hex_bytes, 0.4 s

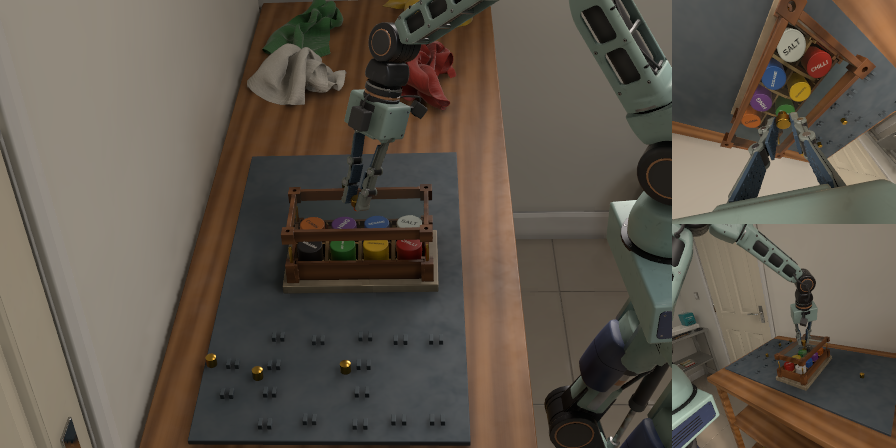R -35 1093 1522, -28 93 -25, 66 0 -75, 23. Base. Camera 1261, -4 60 80, 100 7 0

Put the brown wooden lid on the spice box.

81080C83B7F97F57EDE76800800800
